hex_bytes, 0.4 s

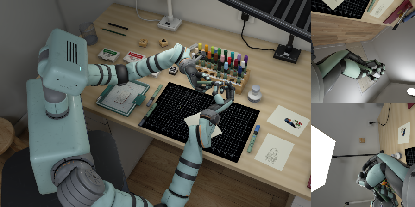R 142 843 809, 1 -63 78, 83 44 34, 1, tips 14 29 91, 15 50 91, 5 36 63. L 100 895 855, 51 -55 -66, 5 -75 66, 4, tips 12 -31 104, 18 -49 105, 4 -48 104. Camera 1195, -7 75 65, 100 10 0

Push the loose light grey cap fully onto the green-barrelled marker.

8517FC7F38098017B5FF180080080080180180E800800800800800800800800800FFF800800800800800800800800800
